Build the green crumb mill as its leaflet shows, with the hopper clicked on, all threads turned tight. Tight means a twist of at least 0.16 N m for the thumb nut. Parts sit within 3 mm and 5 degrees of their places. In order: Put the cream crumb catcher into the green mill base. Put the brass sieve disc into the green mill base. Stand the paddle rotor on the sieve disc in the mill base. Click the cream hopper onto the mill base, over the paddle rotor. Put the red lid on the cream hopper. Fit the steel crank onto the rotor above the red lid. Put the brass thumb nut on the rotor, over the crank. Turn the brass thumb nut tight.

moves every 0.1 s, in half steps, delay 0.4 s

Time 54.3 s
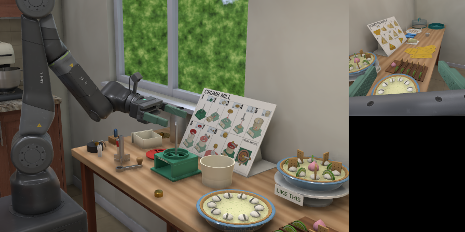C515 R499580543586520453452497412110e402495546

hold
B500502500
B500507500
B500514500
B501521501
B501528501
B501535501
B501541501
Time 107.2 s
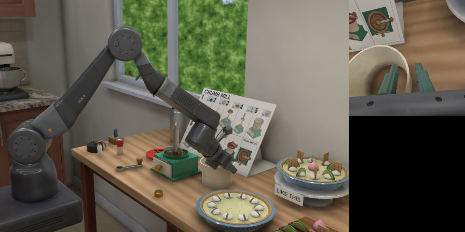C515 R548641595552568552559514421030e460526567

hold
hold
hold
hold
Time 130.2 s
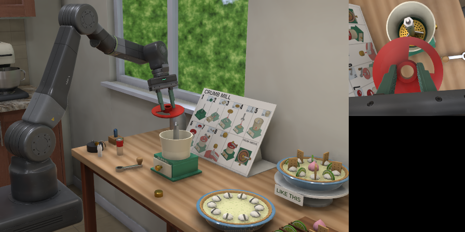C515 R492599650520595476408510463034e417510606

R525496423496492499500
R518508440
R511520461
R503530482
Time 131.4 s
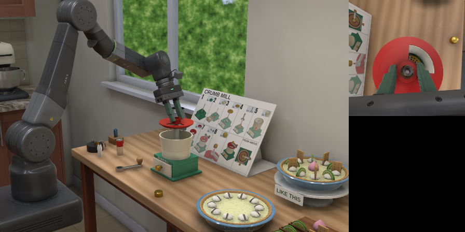C515 R501605627531590470431500428034e418506598

R496500497
R498502498
R498504498
R498506498
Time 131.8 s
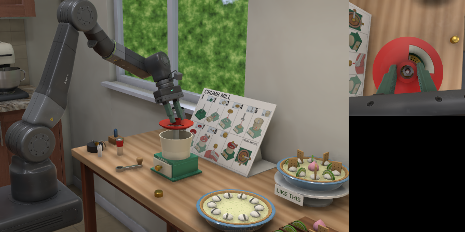C515 R501606627531590470431500428034e418507598

R498506500
hold
hold
R498498498
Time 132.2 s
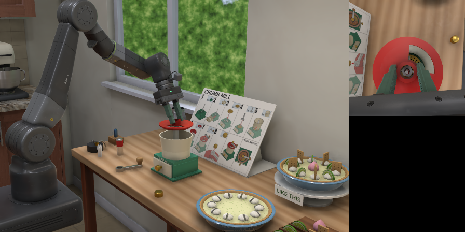C515 R500607627531590471431500428034e418507598

hold
R498500498
R498506498
R498512500
R498522500
R498530500
R498528498
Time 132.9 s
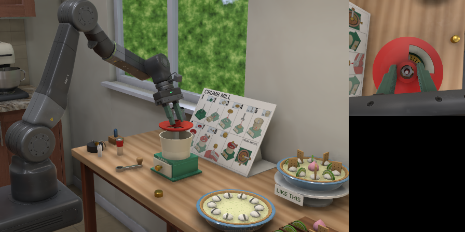C515 R500607627531590471431500428034e418507598

R498520498
R498514498
R498510498
hold
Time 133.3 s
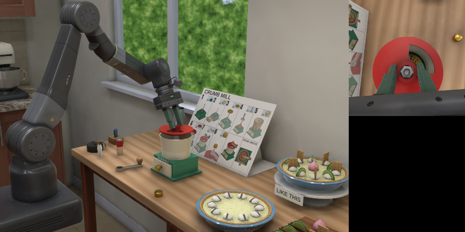C515 R500612627531590470431500428034e420508600

hold
hold
R500498500500500500523
hold
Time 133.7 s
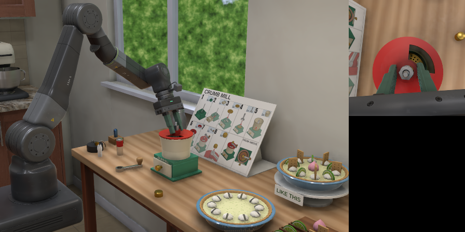C515 R500616627531590470431500428034e422509602

hold
hold
hold
hold
